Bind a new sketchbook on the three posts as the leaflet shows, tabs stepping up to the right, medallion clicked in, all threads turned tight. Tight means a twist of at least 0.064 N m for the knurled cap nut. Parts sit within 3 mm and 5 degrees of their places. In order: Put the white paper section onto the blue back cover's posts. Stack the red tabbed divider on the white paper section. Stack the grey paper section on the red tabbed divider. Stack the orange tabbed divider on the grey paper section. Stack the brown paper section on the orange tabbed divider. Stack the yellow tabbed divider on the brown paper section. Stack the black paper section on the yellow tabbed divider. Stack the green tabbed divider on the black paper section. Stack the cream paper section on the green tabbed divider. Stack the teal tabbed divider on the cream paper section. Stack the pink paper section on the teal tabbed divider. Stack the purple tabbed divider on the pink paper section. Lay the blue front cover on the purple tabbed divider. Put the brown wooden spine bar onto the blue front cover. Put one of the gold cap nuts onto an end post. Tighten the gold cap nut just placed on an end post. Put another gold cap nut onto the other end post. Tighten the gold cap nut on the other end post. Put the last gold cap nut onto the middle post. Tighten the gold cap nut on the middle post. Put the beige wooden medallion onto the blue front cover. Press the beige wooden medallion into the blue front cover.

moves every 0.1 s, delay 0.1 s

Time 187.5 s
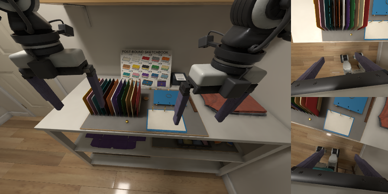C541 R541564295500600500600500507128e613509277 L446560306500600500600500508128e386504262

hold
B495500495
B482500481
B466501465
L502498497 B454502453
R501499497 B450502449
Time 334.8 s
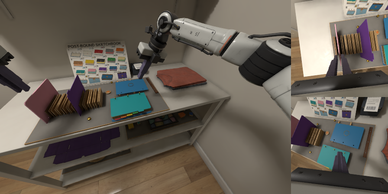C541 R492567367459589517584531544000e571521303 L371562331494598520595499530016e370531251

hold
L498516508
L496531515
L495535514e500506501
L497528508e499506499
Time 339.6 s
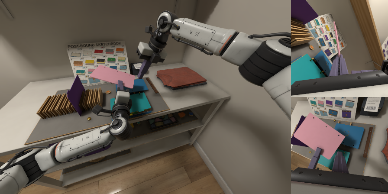C541 R492567367459590517584531544000e571521303 L470572356474496597529405504003e421593269

L535520474499488486500e572532475
L531520475498488486500e571527467
L526518479497489486500e564517468
L519516484497490487500e550506476
L510515491498494492500
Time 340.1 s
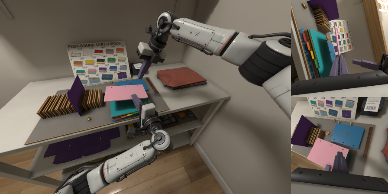C541 R492567367459589517584531544000e571521303 L487583343453510588501401512003e456604255

L503513497
L500510500
L500505501
L501502501
L500501500
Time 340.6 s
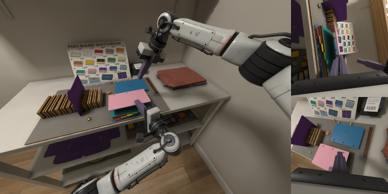C541 R491567367459589517584531544000e571521303 L488589341451513586496401513003e457605253

L500501500
hold
hold
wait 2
L500501500
L501503500
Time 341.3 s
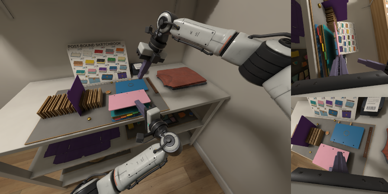C541 R492567367459589517584531544000e571521303 L488589342451514586496401513003e457605253

L501504500
hold
L500501500e498499503
L500501499e496498506
L500501499
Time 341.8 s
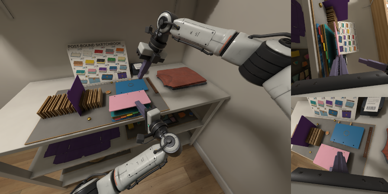C541 R492567367459589517584531544000e571521303 L489591341451513586496401513003e456605254

L500501499
L500501500
L500502501
L500504501
L500505500
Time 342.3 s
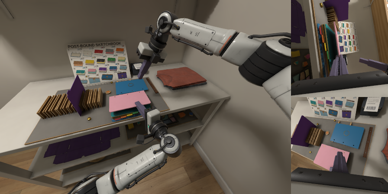C541 R492567367459589517584531544000e571521303 L489592341451514586496401513003e456605253

L500503500
hold
hold
L500501500
L500502500500500500513
hold
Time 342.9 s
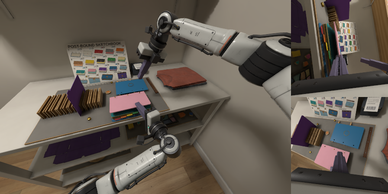C541 R492567367459589517584531544000e571521303 L489593341451514586496401513003e456605253

hold
hold
hold
hold
hold
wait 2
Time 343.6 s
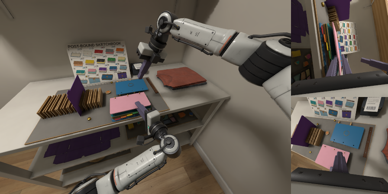C541 R492567367459589517584531544000e571521303 L489594341451514586496401513016e456605253

hold
L503500494
L506499488e502499502
L509499485e502498502
L508499484e502498503
L506499484e501498504
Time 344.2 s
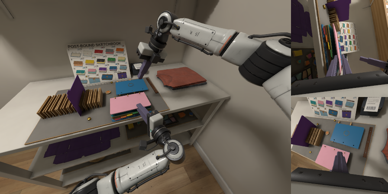C541 R491567367459589517584531544000e571521303 L492593335451513586496401513016e456605253

L503497487e500499503
L499493491e501501497
L495488494500501501500e499503495
L490486494499507504500e485509488
L485487495499513507500e469515479
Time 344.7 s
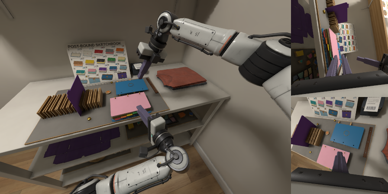C541 R491567367459589517584531544000e571521303 L490588330455513588499401514016e453607251

L478488498499516509500e457514478
L473490502500516509500
L469494509499516509500
L466497516498516509500
L464498523496516509500e429480502
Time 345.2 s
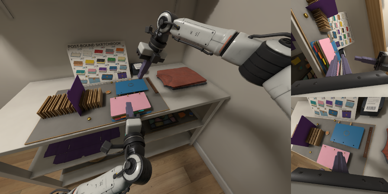C541 R492567367459589517584531544000e571521303 L475584333482511598520403514016e423609244

L465499528495516509500e429471505
L467500532494515509500e435464506
L469500534492515509500e443459507
L472500535491514509500e453456510
L476501533490513509500
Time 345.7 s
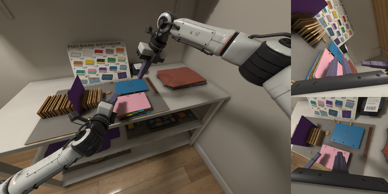C541 R492567367459589517584531544000e571521303 L458584351508522597541410517016e390589248

L481501530488512510500
L484500527487511510500
L488499521486510510500
L490496515486509510500
L490492509486508510500
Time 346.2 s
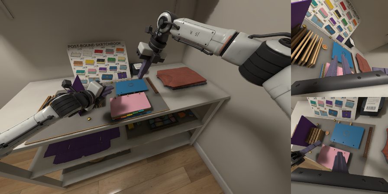C541 R492567367459589517584531544000e571521303 L449583364519547586561425527016e381569258

L488490504486508510500
L484487498485508510500
L479484493485507511500
L474482489485507511500
L471480485485506511500
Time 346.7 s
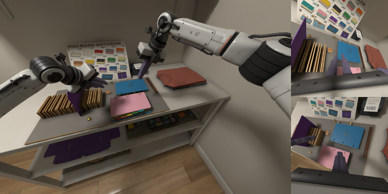C541 R491567367459589517584531544000e571521303 L439575363518572567578448534016e380554265

L468479482485506511500
L467479480485506511500e498472503
L466481479485506511500e499470503
L466484478485505511500
L468488479485505511500
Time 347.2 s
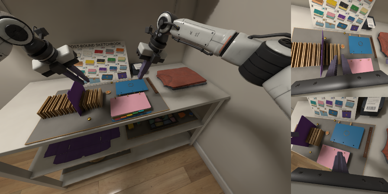C541 R491568367459589517584531544000e571521303 L421564352508590543590475536016e380540267

L470492480485506511500
L473498482485506512500e506482506
L478501486487505511500e507481507
L488501492492503507500e505488505
Le502495502
